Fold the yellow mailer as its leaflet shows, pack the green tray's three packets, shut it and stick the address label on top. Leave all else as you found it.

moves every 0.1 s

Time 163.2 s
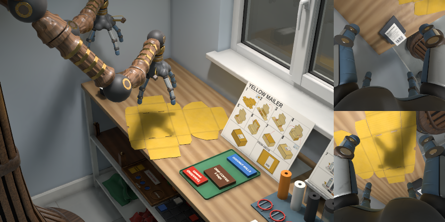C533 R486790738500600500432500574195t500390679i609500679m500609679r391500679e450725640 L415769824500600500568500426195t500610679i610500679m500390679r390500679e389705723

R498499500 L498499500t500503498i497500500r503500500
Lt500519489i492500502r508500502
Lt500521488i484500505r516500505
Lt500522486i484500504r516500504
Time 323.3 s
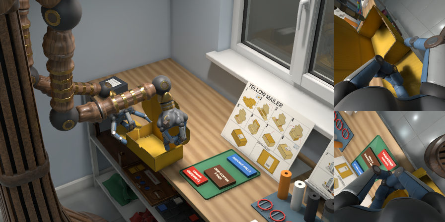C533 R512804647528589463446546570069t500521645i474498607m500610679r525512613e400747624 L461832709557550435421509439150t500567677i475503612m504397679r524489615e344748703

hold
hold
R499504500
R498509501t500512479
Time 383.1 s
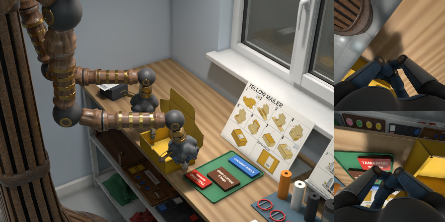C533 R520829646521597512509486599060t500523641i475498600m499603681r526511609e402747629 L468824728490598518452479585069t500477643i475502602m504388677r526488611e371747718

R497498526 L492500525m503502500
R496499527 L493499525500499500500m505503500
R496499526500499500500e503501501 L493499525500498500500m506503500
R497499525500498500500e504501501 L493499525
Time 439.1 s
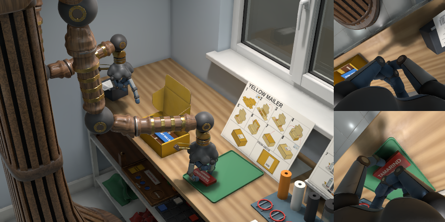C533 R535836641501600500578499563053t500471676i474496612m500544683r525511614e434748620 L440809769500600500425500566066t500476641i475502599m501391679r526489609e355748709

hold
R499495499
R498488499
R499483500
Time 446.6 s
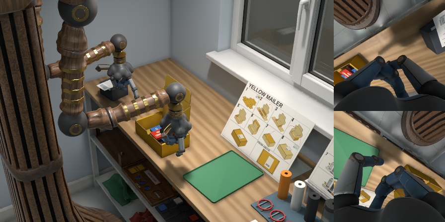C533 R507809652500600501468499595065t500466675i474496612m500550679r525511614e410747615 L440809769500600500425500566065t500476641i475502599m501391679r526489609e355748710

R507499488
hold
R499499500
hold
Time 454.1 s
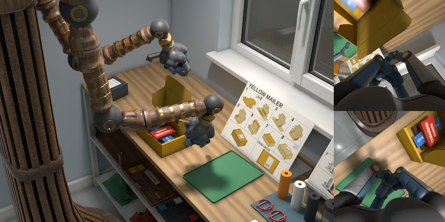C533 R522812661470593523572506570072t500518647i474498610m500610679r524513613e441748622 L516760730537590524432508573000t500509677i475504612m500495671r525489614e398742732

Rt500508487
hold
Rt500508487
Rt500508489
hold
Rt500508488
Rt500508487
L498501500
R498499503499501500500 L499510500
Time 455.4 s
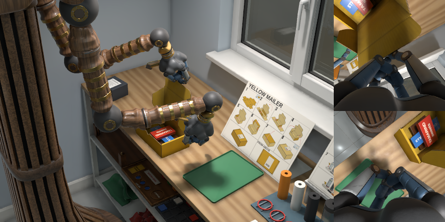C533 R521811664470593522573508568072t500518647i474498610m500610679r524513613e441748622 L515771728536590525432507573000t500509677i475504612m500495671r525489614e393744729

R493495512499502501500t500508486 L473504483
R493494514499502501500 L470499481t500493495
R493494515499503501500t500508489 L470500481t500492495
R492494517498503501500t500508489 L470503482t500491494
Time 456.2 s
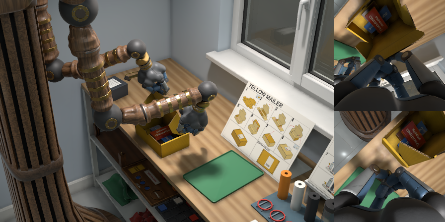C533 R516807677468592521578513561072t500518645i474498610m500610679r524512613e441747624 L491776712537590524433508573000t500507676i475504612m500494671r525489614e370748717

R494495513500503501500t500508489 L473516483t500485490m500512492
R495496511500502501500t500508489 L474518484t500485490m500512492
R495496510499502501500t500508488 L476520485t500485490e471499485
R496497508t500508487 L479520487t500487491
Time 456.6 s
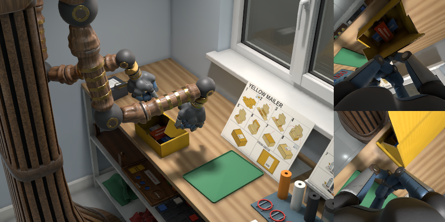C533 R514805682467592521580515558072t500518647i474498610m500610679r524513613e442747625 L480784705537590524432508573000t500506676i475504612m500493672r525489614e356748710

R496498506500501500500t500508486 L482518489t500495497m500512492
R498498504 L488511493t500498499
Rt500508489 Lt500499500
R499499500t500508489 Lm500512492
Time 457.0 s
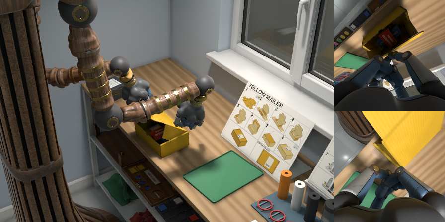C533 R513805684468592521581515557072t500518646i474498610m500610679r524512613e442747625 L475789701537590525432508573000t500508677i475504612m500495671r525489614e350747708

Rt500508488 Lm500512492
Rt500508487 Lt500497498m500512492
Rt500508486
Lt500496497m500512491
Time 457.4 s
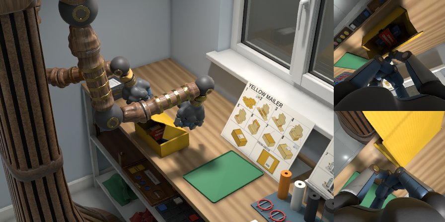C533 R513805684467592521581515557072t500518645i474498610m500610679r524512613e442748625 L475789702537590525432508573000t500510678i475504612m500496671r525489614e350747708

R498499499t500508489 Lm500512491
Rt500508489
Rt500508488 Lm500512491
Rt500508487
Rt500508486
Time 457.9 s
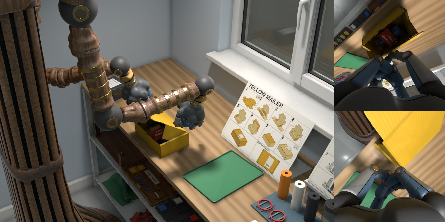C533 R513805684467592521581515557072t500518646i474498610m500610679r524512613e442748625 L475789702537590524432508573000t500510678i475504612m500497671r525489614e350747708

R495498505499500501500 L497503499
R489498514496500502500t500508489 L493509496
R482498525494499503500t500508489 L488516493m500512491
R474498536491498505500t500508488 L485522491500501499500
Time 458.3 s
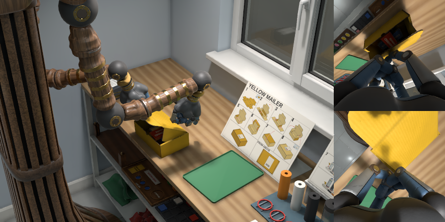C533 R507804691464592514579523557072t500518647i474498610m500610679r524513613e443747627 L472794699537590524432507573000t500510678i475504612m500497670r525489614e347747706

R470501542490498506500t500508487 L484527490
R469506544491498507500t500508486 L485529491
R472511537492498507500 L488531492
R478512525494499506500t500508489 L491532494
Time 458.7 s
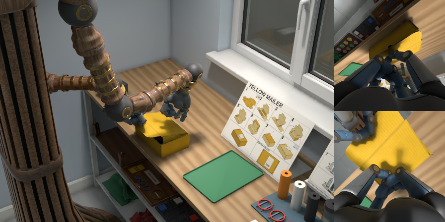C533 R494808708454589500574538555071t500519645i474498610m500610679r524512613e451745635 L467808696537590524433508574000t500510678i475504612m500497670r525489614e340745704

R484512512497500506500t500508489 L492529495
R489511502499500505500t500508488 L494523496m500512491
R494508497500500503500t500508487 L496520497
Rt500508486 L497519498
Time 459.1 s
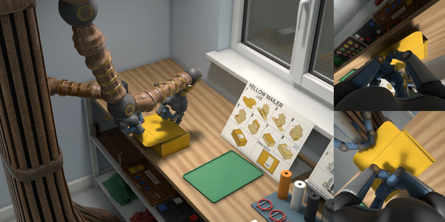C533 R490812709449586497572544554072t500518646i474498610m500610679r524512613e453744637 L465818694537590524433508574000t500510678i475504612m500497670r525489614e338745704

R499500499 L498519500
R499500500500500500500t500508489 L500519501
Rt500508489 L502519502
Rt500508488 L505517504t500495498
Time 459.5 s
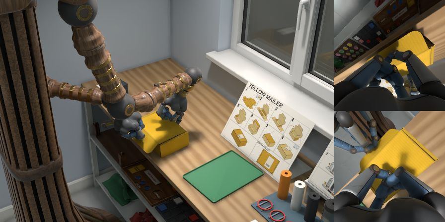C533 R490812709449586497572545554072t500519647i474498610m500610679r524512613e453744637 L465826695537589525433508574000t500510677i475504612m500497670r525489614e340745704

R500499500t500508487 Lt500489493
Rt500508486 L499494500t500491495
L496478498t500494497
Rt500508488m501498500 L498466499t500495498
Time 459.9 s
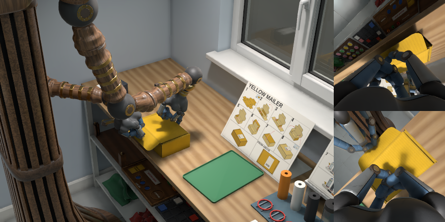C533 R491812709449586497572544554073t500519645i474498610m500611679r524512613e453744637 L465821695537590524433508574000t500510678i475504612m500497670r525489614e339745704

L500461500499498499500t500496498e496498495
Rm501497501 L501462501497492495500
Rt500508487m501496502 L499467501495485490500m500512491
Rm500495502 L497473499493479485500t500495497
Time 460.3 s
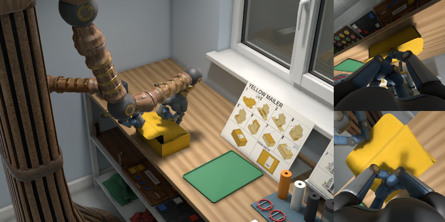C533 R491812709449586497572545554072t500518646i474498610m501610679r524512613e453744637 L466806695543587525424520562000t500511678i475504612m500498670r525489614e335744701

Rm499494503 L495477498492475482500e480494496
Rt500508488 L494479497492473481500m500512491e485497509
Rt500508489m498496502 L494482496491473481500e487498511
Rt500508488m499499500 L493487497490475480500e487498514
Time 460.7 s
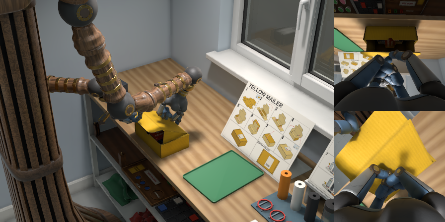C533 R490812709449586497572544554069t500519647i474498609m499607680r524512613e453744637 L464798694554577533416549524000t500511678i475504612m500498670r525489614e327742702

Rt500508487m499502498 L491493496489477479500e487499519
Rt500508486m500503498 L490497494488479479500e488498518
Rm501505498 L489499495488480480500m500512491e491498516
Rt500508488m501502499 L490500495488481480500e493498511
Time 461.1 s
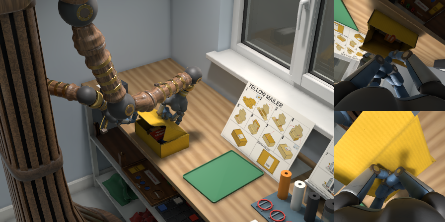C533 R490812709449586497572545554071t500519645i474498610m499609679r524512613e453744637 L461796692564567539430571492000t500511678i475504612m500498670r525489614e322741709

Rt500508489 L491501495489483482500e497500510
Rt500508488 L493500495492487486500e502502510
Rt500508487m500500501 L495500497494491491500e502501506
Rt500508486 L497500499497496496500
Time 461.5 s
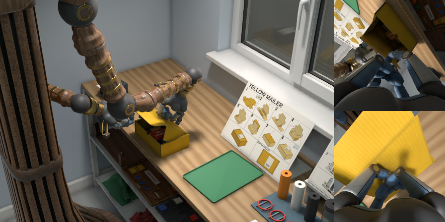C533 R490812709449586497572545554072t500519646i474498609m500611679r524512613e453744637 L458796691569558544452582469000t500511678i475504612m500498670r525489614e321741713

hold
Rt500508488m500499500
Rt500508489
Rt500508488
Rt500508487
R500500499t500508486 L500499498
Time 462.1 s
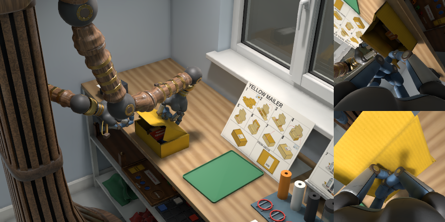C533 R490812709449586497572545554071t500519646i474498609m500610679r524512613e453744637 L458796691569557544452582469000t500511678i475504612m500498670r525489614e321741713

hold
Rt500508489
Rt500508489
Rt500508488
Rt500508487
Rt500508486 L500499501498499502500
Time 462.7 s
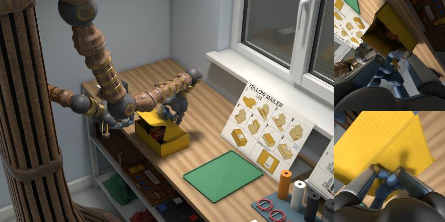C533 R491812709449586497572545554071t500519646i474498609m500610679r524512613e453744637 L458796690568558544451581469000t500511678i475504612m500498670r525489614e322741713

L503497502495499507500
Rt500508488 L506495504492500513500
Rt500508489 L509493506489500518500
Rt500508488 L511492507486499522500
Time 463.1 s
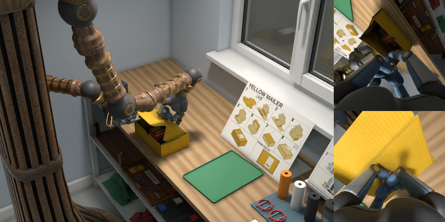C533 R491812709449586497572545554071t500519647i474498609m500610679r524512613e453744637 L461794692554577536436564458000t500511678i475504612m500499670r525489614e326742711

Rt500508487 L512492507485500523500
R499499500t500508486 L511493506486500520500
R498499500 L510495506489500516500
Rt500508488 L509498507494500510500
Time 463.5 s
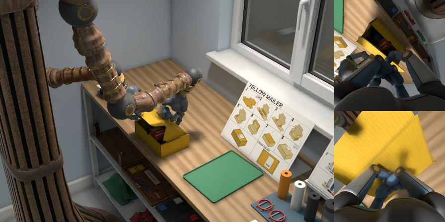C533 R491812709449586497572545554071t500519645i474498610m500610679r524512613e453744637 L465793695531593520422537449000t500511678i475504612m500499670r525489614e343747710

R498499499500499500500t500508489 L509501507
Rt500508488 L505501504
Rt500508487 L501500501500500501500
Rt500508486
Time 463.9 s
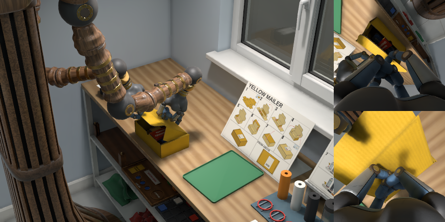C533 R490812709449586497571545554071t500519646i474498609m500610679r524512613e453744637 L467793696529594519421534449000t500511678i475504612m500499670r525489614e349747711

hold
Rt500508488
Rt500508489 L498504500502500496500
Rt500508488 L497510499505500491500
Rt500508487 L497515499508500487500
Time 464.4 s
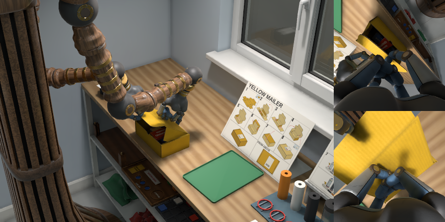C533 R491812709449586497571545554072t500519647i474498609m500610679r524512613e453744637 L467795696534591522424541450000t500512678i475504612m500499669r525489614e344747710

Rt500508485 L498519500510500485500m500511491
Rt500508486m500497501 L500521501509500485500
Rt500508488m500493503 L502522502508500487500
Rt500508489 L505521504508500488500
